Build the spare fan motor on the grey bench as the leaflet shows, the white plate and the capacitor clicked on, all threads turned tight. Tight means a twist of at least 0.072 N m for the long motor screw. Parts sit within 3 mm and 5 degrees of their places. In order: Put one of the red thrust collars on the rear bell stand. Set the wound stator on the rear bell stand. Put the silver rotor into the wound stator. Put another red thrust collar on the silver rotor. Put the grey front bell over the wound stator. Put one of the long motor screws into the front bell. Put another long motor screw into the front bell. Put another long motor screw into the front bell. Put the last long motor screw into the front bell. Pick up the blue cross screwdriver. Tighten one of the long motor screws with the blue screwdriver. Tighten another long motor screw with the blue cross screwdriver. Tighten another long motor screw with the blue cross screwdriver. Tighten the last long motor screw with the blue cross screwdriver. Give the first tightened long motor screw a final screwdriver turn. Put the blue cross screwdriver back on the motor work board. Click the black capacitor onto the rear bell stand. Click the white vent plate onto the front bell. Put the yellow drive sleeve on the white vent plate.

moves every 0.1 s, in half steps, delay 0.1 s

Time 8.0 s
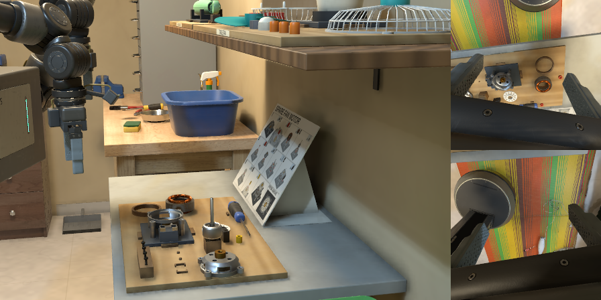C513 R420581560500600501536501407110e375498518 L407558632500600500515500599110e402479699

R503502504
hold
hold
hold
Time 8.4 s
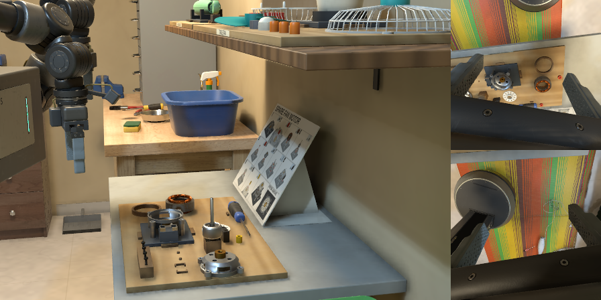C513 R420581561500600500537500407110e375498518 L407558632500600500515500599110e402479699

hold
L511512504500494500460
L526522510500488500460
L551542515500478500460
L573556521500470500460
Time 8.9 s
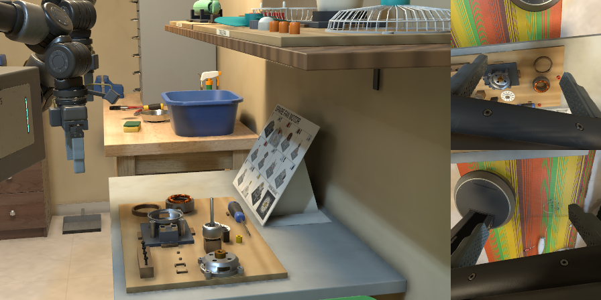C513 R420581561500600500537500407110e375498518 L409559633500600500511500599093e403480699

L588568527500462500460
L594570528500460500500
L594572528500460498500
L594572528500458498500
